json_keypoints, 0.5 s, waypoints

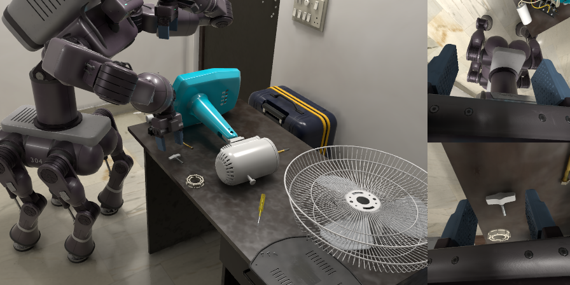R 584 -203 50, 18 -14 -97, 60 80 0, 62. L 478 116 343, 0 0 -100, 0 -100 0, 94. Camera 998 -1502 893, -17 84 -52, 97 22 4
{"right": {"points": [562.5, -186.9, 167.2, 559.3, -235.9, 50.3, 608.6, -170.4, 50.2]}, "left": {"points": [477.9, 115.7, 462.9, 477.9, 58.5, 342.9, 477.9, 172.5, 342.8]}}

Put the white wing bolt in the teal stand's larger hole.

{"right": {"points": [563.4, -187.6, 136.8, 583.8, -255.0, 31.3, 633.3, -189.6, 31.0]}, "left": {"points": [477.6, 116.7, 463.2, 477.7, 59.6, 343.2, 477.7, 173.6, 343.1]}}
